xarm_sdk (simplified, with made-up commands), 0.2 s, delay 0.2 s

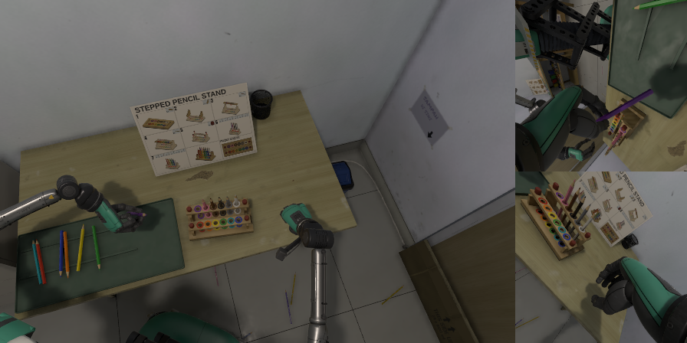R 607 -219 899, 10 -7 -99, 62 78 1, 24, tips 15 27 124, 21 66 125, 4 66 126, -13 67 122, -28 69 110. L 444 227 956, 60 -49 -63, 80 40 45, 6, tips 15 -36 124, 23 -57 126, 6 -57 125, -10 -42 56, -22 -42 51. Base. Camera 271 -228 1937, 41 16 -90, 37 -93 1
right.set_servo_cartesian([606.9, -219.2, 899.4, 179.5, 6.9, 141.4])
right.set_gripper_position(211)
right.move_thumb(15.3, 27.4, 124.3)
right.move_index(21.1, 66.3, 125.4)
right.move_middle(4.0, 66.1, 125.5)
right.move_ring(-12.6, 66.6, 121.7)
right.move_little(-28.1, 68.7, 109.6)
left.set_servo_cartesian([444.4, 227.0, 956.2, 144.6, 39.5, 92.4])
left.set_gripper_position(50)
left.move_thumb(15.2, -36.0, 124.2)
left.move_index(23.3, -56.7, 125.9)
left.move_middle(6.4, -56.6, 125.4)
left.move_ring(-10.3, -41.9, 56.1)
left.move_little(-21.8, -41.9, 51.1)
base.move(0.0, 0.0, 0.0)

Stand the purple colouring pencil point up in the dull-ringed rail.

right.set_servo_cartesian([606.8, -219.1, 899.5, 179.5, 6.9, 141.4])
right.set_gripper_position(213)
right.move_thumb(15.6, 27.5, 124.2)
right.move_index(21.2, 66.4, 125.4)
right.move_ring(-12.5, 65.8, 121.8)
right.move_little(-28.0, 68.8, 109.6)
left.set_servo_cartesian([492.8, 173.6, 981.2, 136.9, 59.6, 106.4])
left.set_gripper_position(0)
left.move_thumb(16.1, -43.9, 122.0)
left.move_index(22.5, -52.2, 124.5)
left.move_middle(6.1, -52.2, 123.5)
left.move_ring(-10.5, -42.1, 55.9)
left.move_little(-21.4, -41.9, 50.9)
